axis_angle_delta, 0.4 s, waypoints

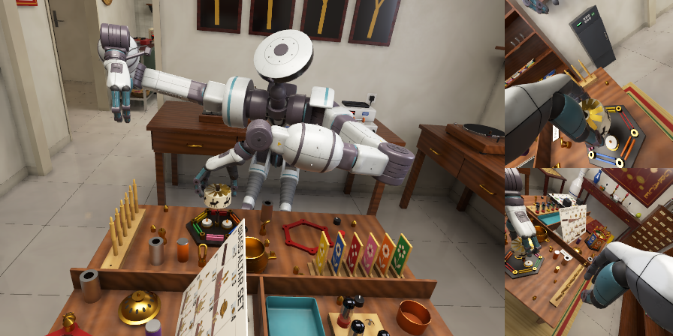R 642 -436 1135, 0 0 -100, 91 42 0, 24, tips 21 35 153, 30 80 155, 6 81 154. L 640 -110 913, 0 -1 -100, -21 98 -1, 87, tips 26 -7 156, 31 -115 158, 4 -113 155. Base. Camera 1547 155 1475, -88 -15 -44, -21 97 8

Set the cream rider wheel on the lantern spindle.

right position: 0.0 0.0 0.0; thumb: 0.1 -0.1 0.0; index: 0.0 0.0 0.0; middle: 0.0 0.0 0.0
left position: 0.0 0.0 -1.0; gripper: 7.2; thumb: 0.0 -0.8 0.1; index: 0.0 0.3 0.1; middle: 0.1 0.6 0.0
base: 0.0 0.0 0.0
